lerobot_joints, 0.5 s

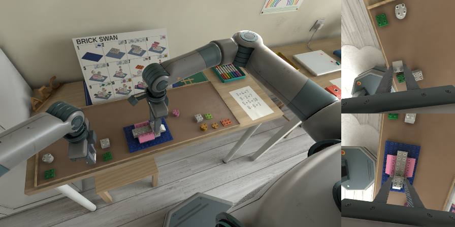R joints 92 7 -95 98 -90 85 10, 536 70 76, 0 0 -100, 99 -14 0, 40. L joints 109 59 -123 117 91 -70 127, 529 341 48, 0 0 -100, 95 -31 0, 31. Torso joints 578. Camera 167 268 713, 48 -36 -80, -50 -86 8
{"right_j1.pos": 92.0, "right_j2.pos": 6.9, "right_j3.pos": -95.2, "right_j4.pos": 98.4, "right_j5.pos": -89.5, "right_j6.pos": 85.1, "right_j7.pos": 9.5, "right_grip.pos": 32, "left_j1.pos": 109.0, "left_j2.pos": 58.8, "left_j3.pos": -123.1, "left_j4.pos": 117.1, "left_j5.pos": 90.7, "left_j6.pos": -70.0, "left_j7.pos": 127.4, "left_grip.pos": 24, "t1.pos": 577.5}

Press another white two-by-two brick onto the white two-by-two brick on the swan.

{"right_j1.pos": 94.0, "right_j2.pos": 12.9, "right_j3.pos": -94.1, "right_j4.pos": 104.7, "right_j5.pos": -87.7, "right_j6.pos": 86.1, "right_j7.pos": 27.5, "right_grip.pos": 32, "left_j1.pos": 110.9, "left_j2.pos": 52.9, "left_j3.pos": -118.9, "left_j4.pos": 118.5, "left_j5.pos": 95.0, "left_j6.pos": -72.9, "left_j7.pos": 83.2, "left_grip.pos": 15, "t1.pos": 577.9}
